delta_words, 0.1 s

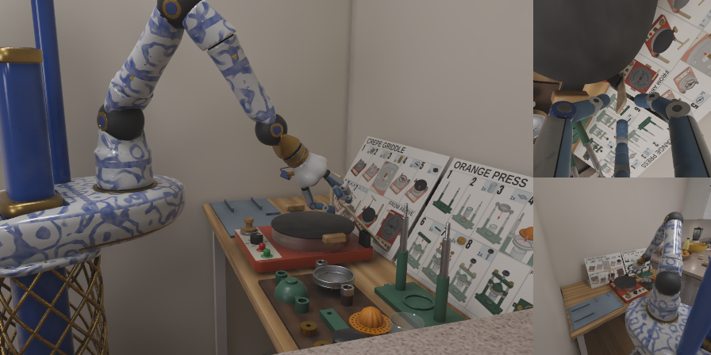R 177 298 1075, 67 72 21, 69 -70 19, 40, tips 0 -28 146, 24 14 146, -24 14 147. Base. Camera 462, 0 22 98, 100 0 0

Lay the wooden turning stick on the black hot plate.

R right 5 down 6 tipaway 0 close 1t500500500i500500500m500500500 B500500500
